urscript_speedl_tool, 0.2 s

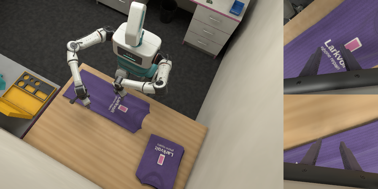R -303 1574 610, 1 100 1, -58 -1 81, 54. L -50 1574 683, 1 100 1, 59 0 -80, 54. Base. Camera 2456, 7 91 41, 100 -8 0

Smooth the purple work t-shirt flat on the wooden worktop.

speedl(in_tool([-0.055, -0.095, 0.010, 0.00, 0.03, -0.56]), a=5) # right
rq_move(148) # right
speedl(in_tool([0.035, -0.140, 0.016, -0.02, 0.01, -0.53]), a=5) # left
rq_move(147) # left
set_base([0.000, 0.000, 0.00])
